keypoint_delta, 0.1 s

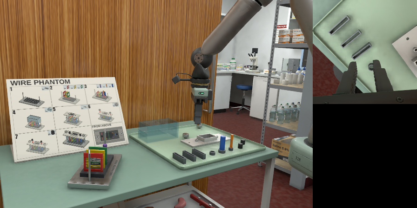R 158 240 957, -1 100 0, 3 0 100, 26. Base. Camera 1242, 1 19 98, 100 -4 0

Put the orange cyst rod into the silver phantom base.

R547506520502500500502500500 B500500500
